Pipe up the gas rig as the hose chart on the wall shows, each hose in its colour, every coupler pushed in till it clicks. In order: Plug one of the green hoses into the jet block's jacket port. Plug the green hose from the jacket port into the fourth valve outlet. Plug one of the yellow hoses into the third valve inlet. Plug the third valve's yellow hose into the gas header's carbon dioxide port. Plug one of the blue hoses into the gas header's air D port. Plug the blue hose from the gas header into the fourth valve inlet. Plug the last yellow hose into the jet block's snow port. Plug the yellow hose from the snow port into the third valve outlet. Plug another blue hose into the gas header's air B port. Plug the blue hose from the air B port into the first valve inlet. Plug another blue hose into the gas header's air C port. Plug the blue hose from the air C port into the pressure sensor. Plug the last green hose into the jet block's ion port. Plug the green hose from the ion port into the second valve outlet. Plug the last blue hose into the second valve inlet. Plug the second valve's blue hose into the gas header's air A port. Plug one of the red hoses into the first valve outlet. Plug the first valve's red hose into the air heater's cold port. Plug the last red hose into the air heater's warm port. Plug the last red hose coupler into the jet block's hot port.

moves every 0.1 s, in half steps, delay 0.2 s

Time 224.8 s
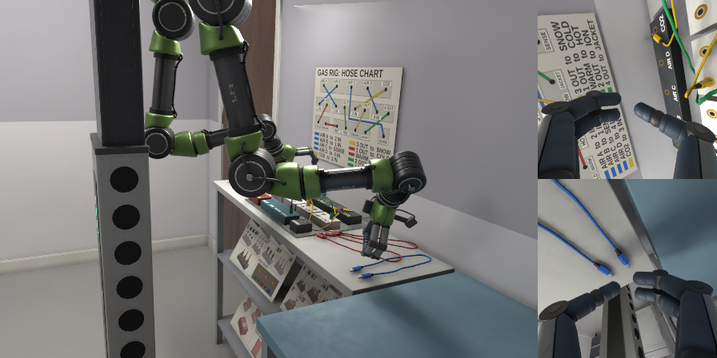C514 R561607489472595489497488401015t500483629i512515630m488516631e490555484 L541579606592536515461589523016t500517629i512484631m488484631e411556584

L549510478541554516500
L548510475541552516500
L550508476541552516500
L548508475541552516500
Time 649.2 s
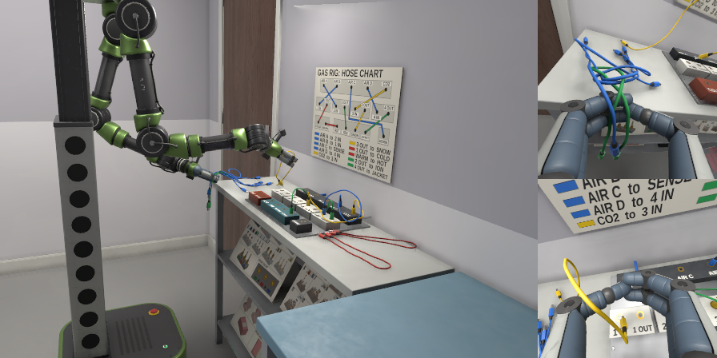C514 R524583648577554535538507408000t500496629i512503630m488502631e404557593 L447612686589540522532481407000t500504629i512498631m488497630e316551692

hold
hold
hold
hold
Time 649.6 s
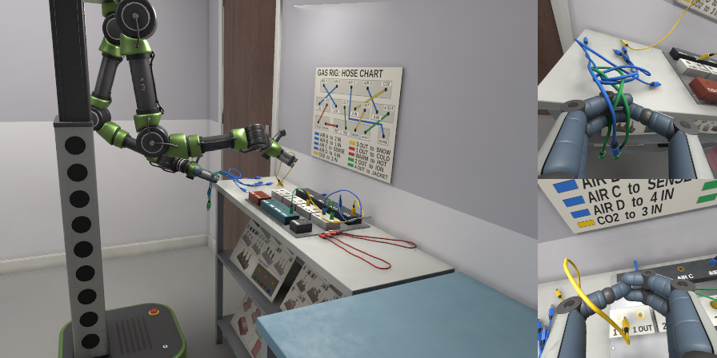C514 R524583648577554535537507408000t500496629i512503630m488502631e404557593 L447612686589540522532481407000t500504629i512498631m488497630e316551692

hold
hold
hold
hold
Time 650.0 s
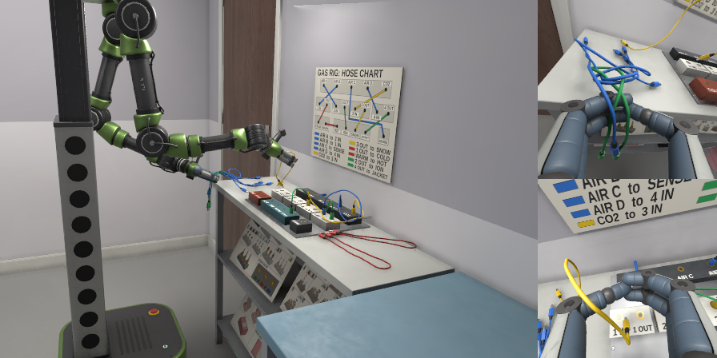C514 R524583648577554535537507408000t500496629i512503630m488502631e404557593 L447612686589540522532481407000t500504629i512498631m488497630e316551692

hold
hold
hold
hold
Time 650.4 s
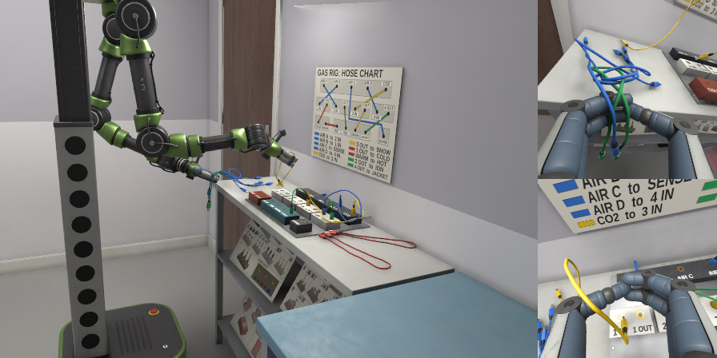C514 R524583648577554535537507408000t500496629i512503630m488502631e404557593 L447612686589540522532481407000t500504629i512498631m488497630e316551692

hold
hold
hold
hold
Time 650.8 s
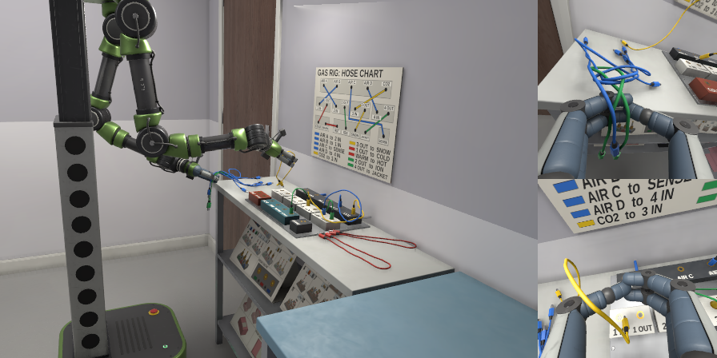C514 R524583648577554535537507408000t500496629i512503630m488502631e404557593 L447612686589540522532481407000t500504629i512498631m488497630e316551692

hold
hold
hold
hold
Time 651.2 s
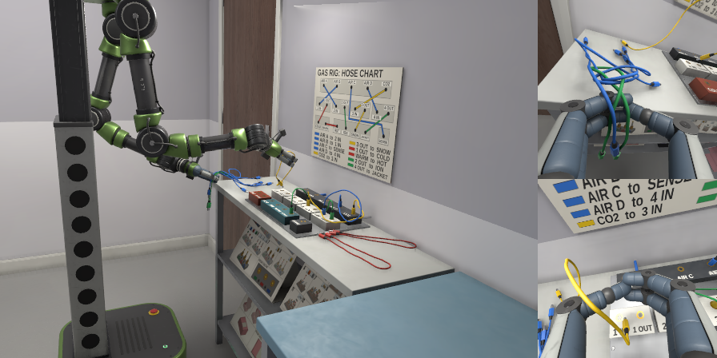C514 R524583648577554535537507408000t500496629i512503630m488502631e404557593 L447612686589540522532481407000t500504629i512498631m488497630e316551692

hold
hold
hold
hold
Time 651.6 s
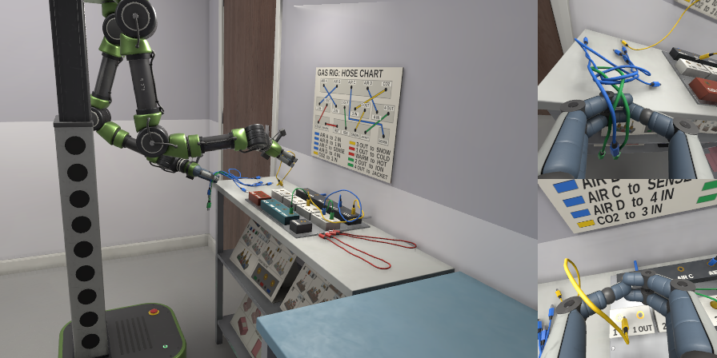C514 R524583648577554535537507408000t500496629i512503630m488502631e404557593 L447612686589540522532481407000t500504629i512498631m488497630e316551692

hold
hold
hold
hold
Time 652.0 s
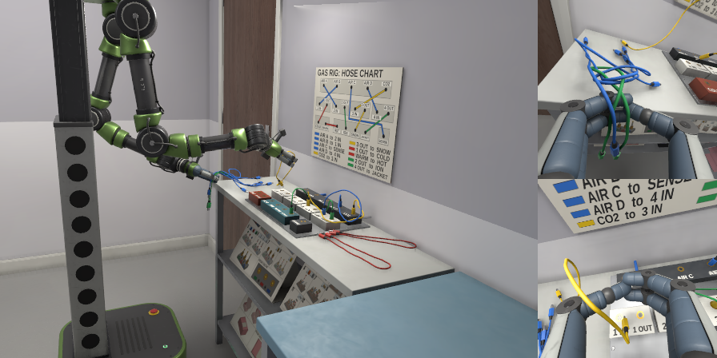C514 R524583648577554535537507408000t500496629i512503630m488502631e404557593 L447612686589540522532481407000t500504629i512498631m488497630e316551692

hold
hold
hold
hold
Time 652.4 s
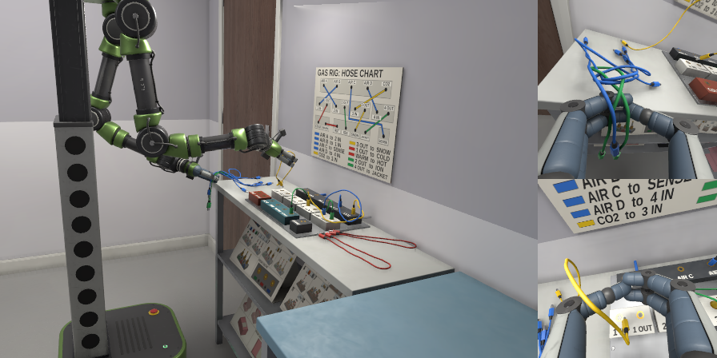C514 R524583648577554535537507408000t500496629i512503630m488502631e404557593 L447612686589540522532481407000t500504629i512498631m488497630e316551692

hold
hold
hold
hold
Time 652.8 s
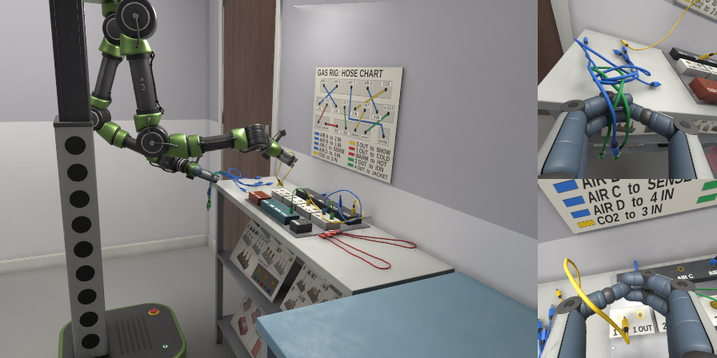C514 R524583648577554535537507408000t500496629i512503630m488502631e404557593 L447612686589540522532481407000t500504629i512498631m488497630e316551692

hold
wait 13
R492498512500498500500
R486498527500496500500
R479498545500494500500
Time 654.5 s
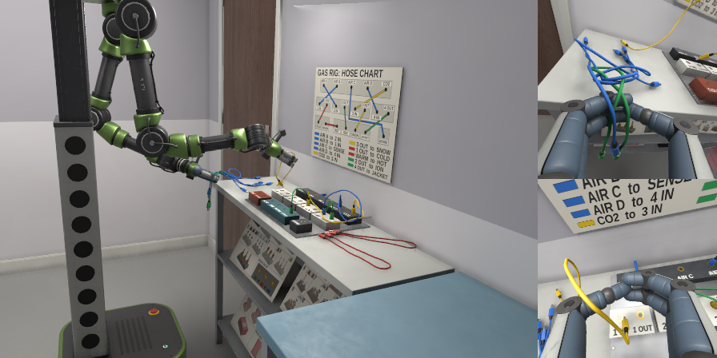C514 R524583648577554535538507408000t500496629i512503630m488502631e404557593 L447612686589540522532481407000t500504629i512498631m488497630e316551692

R475500557499492502500
R472500564499492502500
R473502567498492504500
R471504566498492504500
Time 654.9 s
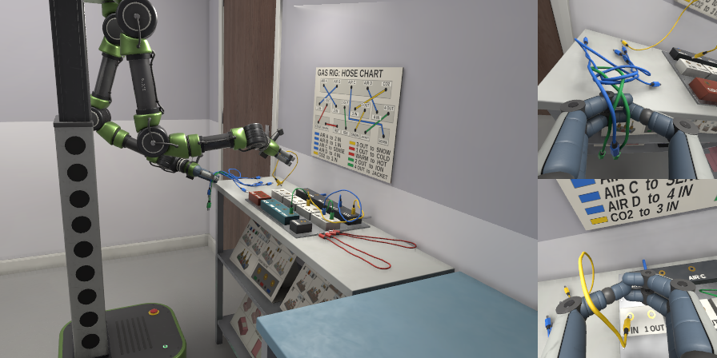C514 R521583655575554538540507409000t500496629i512503630m488502631e403557593 L447612686589540522532481407000t500504629i512498631m488497630e316551692

R471506566500492504500
R471508566500492504500
R474510565500492504500
R474514565500492504500
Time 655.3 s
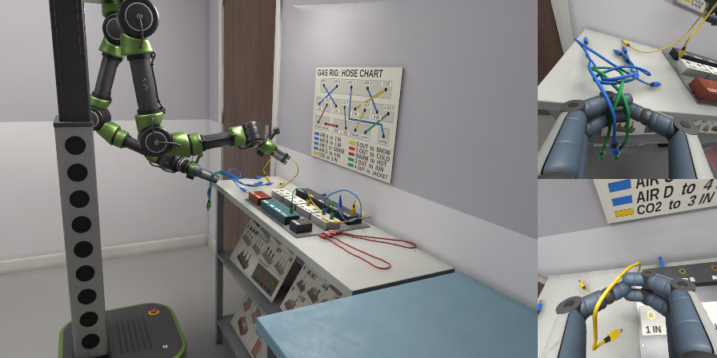C514 R517584666572556540544507411000t500496629i512503630m488502631e404557594 L447612686589540522532481407000t500504629i512498631m488497630e316551692

R473520562500492504500
R475528557502492505500
R477538549502492505500
R482550536503494508500
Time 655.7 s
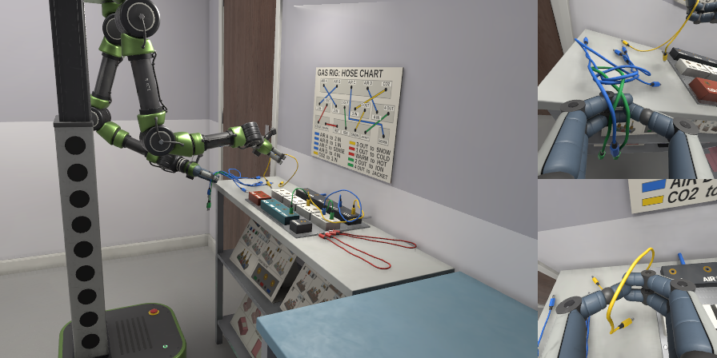C514 R513587677569558543548508412000t500496629i512503630m488502631e406556596 L447612686589540522532481407000t500504629i512498631m488497630e316551692

R487560525503496508500
R493564514505500512500
R496562503506504514500
R506542480511508523500
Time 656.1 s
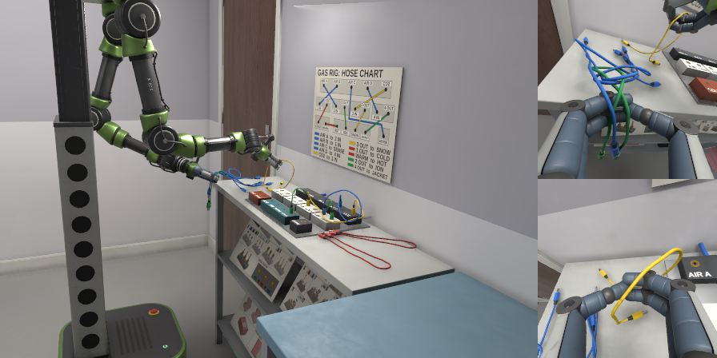C514 R510597684565561546550512414000t500496629i512503630m488502631e409556599 L447612686589540522532481407000t500504629i512498631m488497630e316551692

R516522456510512532500
R524506440511516539500
R527500433510518541500
R528498431508518542500
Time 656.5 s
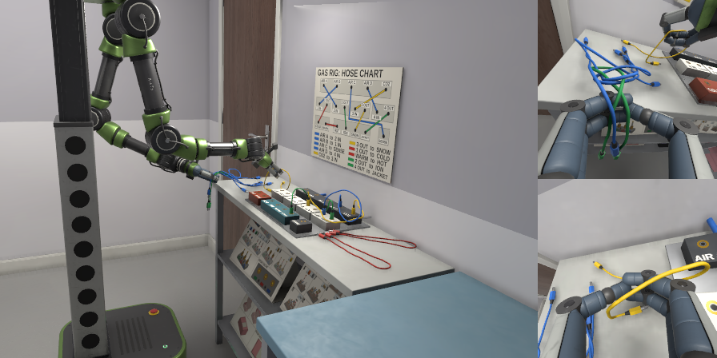C514 R511603680559566546543522413000t500496629i512503630m488502631e410556599 L447612686589540522532481407000t500504629i512498631m488497630e316551692

R528496431506520541500
R527496433502520539500
R526496435501522538500
R522496444500520531500
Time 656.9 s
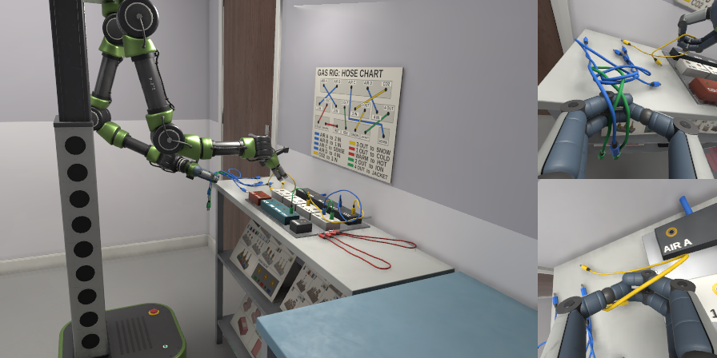C514 R516603669546577544527535410000t500496629i512503630m488502631e414555598 L447612686589540522532481407000t500504629i512498631m488497630e316551692

R518496455501516525500
R512496472499510515500
R505498487
hold
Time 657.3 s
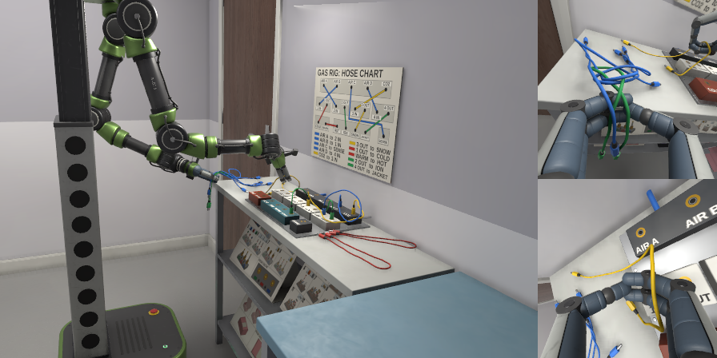C514 R519603660537584540511539409000t500496629i512503630m488502631e418554597 L447612686589540522532481407000t500504629i512498631m488497630e316551692

hold
R498498499
hold
hold
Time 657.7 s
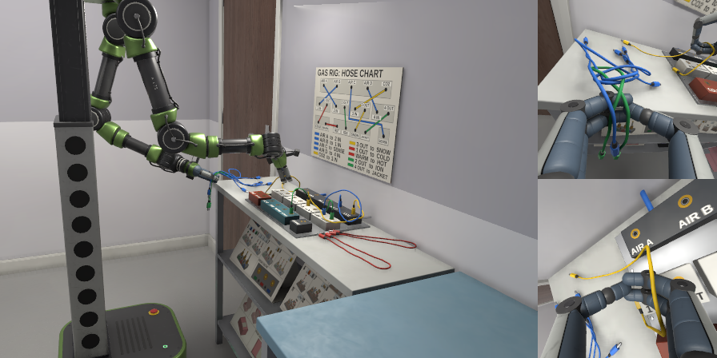C514 R520603659535585539509539408000t500496629i512503630m488502631e419554597 L447612686589540522532481407000t500504629i512498631m488497630e316551692

hold
hold
hold
hold
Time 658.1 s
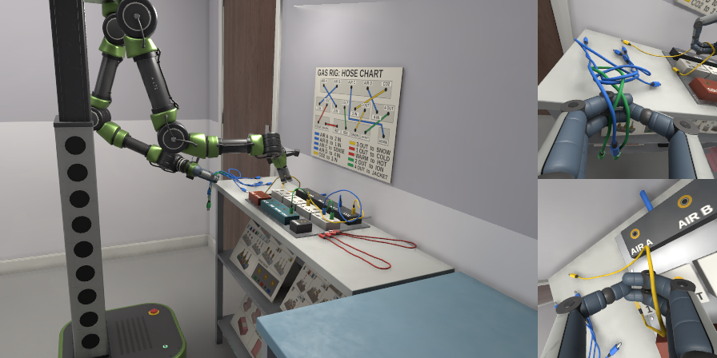C514 R520603659535585539509539408000t500496629i512503630m488502631e419554597 L447612686589540522532481407000t500504629i512498631m488497630e316551692

hold
hold
hold
hold
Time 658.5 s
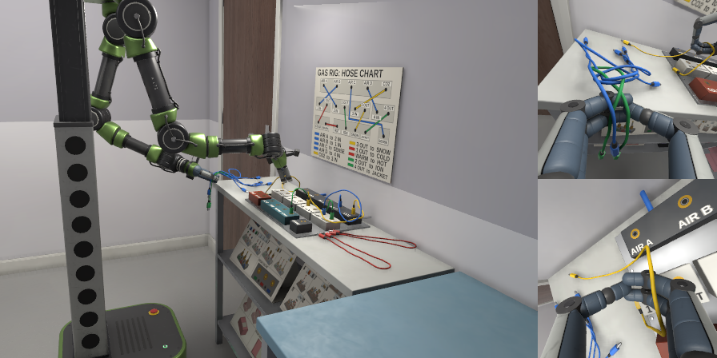C514 R520603659535585539509539408000t500496629i512503630m488502631e419554597 L447612686589540522532481407000t500504629i512498631m488497630e316551692

hold
hold
hold
hold
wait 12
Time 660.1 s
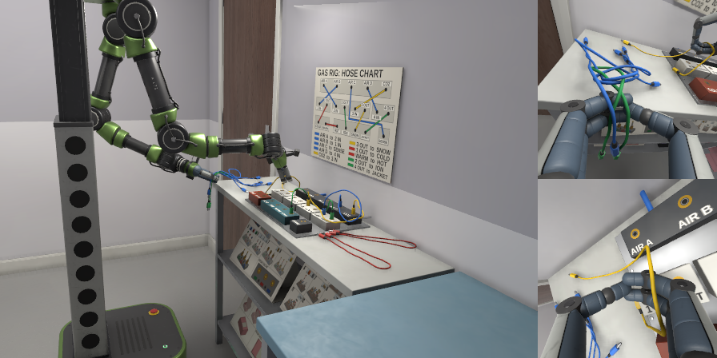C514 R520603659535585539509539408000t500496629i512503630m488502631e419554597 L447612686589540522532481407000t500504629i512498631m488497630e316551692

hold
hold
hold
hold
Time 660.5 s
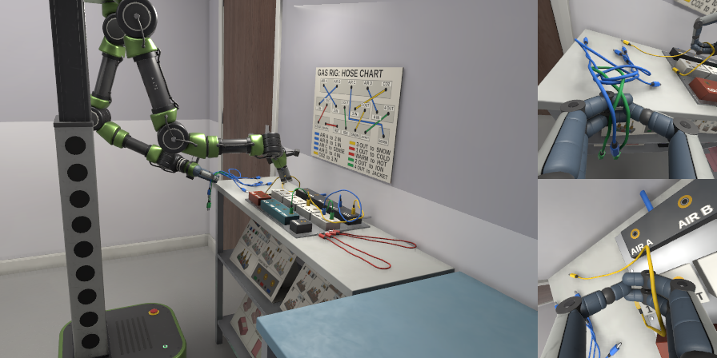C514 R520603659535585539509539408000t500496629i512503630m488502631e419554597 L447612686589540522532481407000t500504629i512498631m488497630e316551692

R497498501
R494498508496498498500
R491500518491494495500
R485500530484492492500
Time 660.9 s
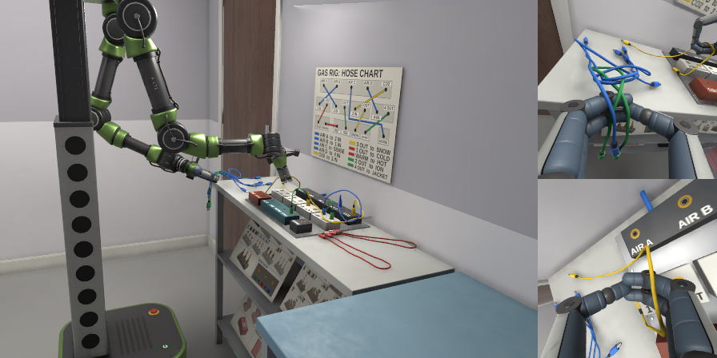C514 R520603659535585539509539408000t500496629i512503630m488502631e419554597 L447612686589540522532481407000t500504629i512498631m488497630e316551692

R483500538480490490500
R480500544476488490500
R479500545476486490500
R478500547477486493500
